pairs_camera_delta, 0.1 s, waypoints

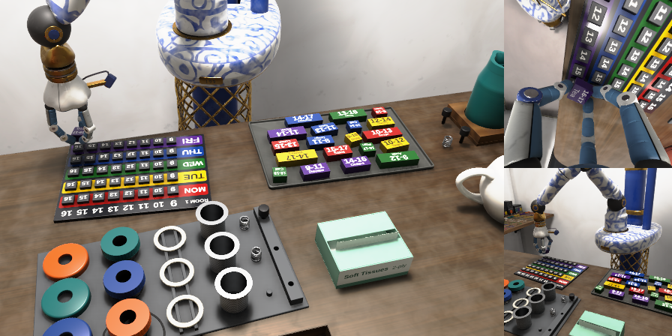R -378 -70 1037, -3 75 66, -3 66 -75, 25, tips 0 -34 146, 11 8 146, -12 7 148. Base. Camera 706, 1 -75 -66

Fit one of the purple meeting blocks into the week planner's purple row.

position x=-15 y=+3 z=+16 rotation rx=+0.4 ry=-7.3 rz=-6.3 grip=-14 thumb thumb_x=+0 thumb_y=+8 thumb_z=-2 index index_x=-2 index_y=-4 index_z=-2 middle middle_x=+1 middle_y=-4 middle_z=-1 | base forward=+0 left=+0 turn_left=+0.0
